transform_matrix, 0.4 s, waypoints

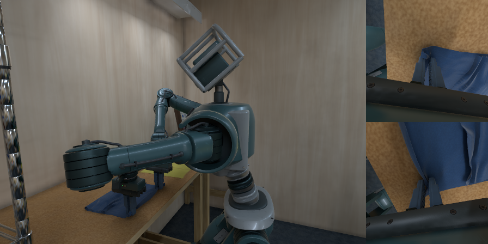R 294 -43 13, 2 4 -100, 98 -18 2, 10. L 324 169 13, -1 -4 -100, 98 -18 0, 9. Base. Camera -30 832 434, 23 -96 -14, -97 -23 -2
right matrix: 0.179 0.983 0.024 0.294 0.983 -0.180 0.041 -0.043 0.044 0.016 -0.999 0.013; gripper: 0.010
left matrix: 0.180 0.984 -0.006 0.324 0.983 -0.180 -0.043 0.169 -0.043 0.002 -0.999 0.013; gripper: 0.009
base: 0.000 0.000 0.000

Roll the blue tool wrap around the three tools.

right matrix: 0.178 0.984 0.017 0.300 0.983 -0.179 0.042 -0.045 0.045 0.009 -0.999 0.010; gripper: 0.005
left matrix: 0.181 0.983 -0.008 0.331 0.983 -0.181 -0.041 0.167 -0.042 0.000 -0.999 0.010; gripper: 0.004
base: -0.001 0.000 0.000
